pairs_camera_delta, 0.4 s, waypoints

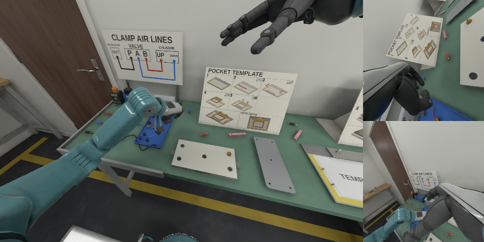R 108 -150 224, -82 49 28, -14 -66 74, 96, tips 15 -12 123, 21 106 124, 4 106 125. L -41 -6 561, -10 46 88, -79 50 -36, 6, tips 18 -31 106, 18 -62 108, 7 -43 74. Base. Head 13 43. Camera 491, 0 -73 -69

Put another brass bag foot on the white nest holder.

R: position x=+0 y=+0 z=+0 | L: position x=-82 y=-8 z=+45 rotation rx=+0.0 ry=-8.2 rz=-8.0 grip=+1 thumb thumb_x=+0 thumb_y=+0 thumb_z=+0 index index_x=+0 index_y=+1 index_z=+0 middle middle_x=+0 middle_y=-1 middle_z=-1 | base forward=+0 left=+0 turn_left=+0.0
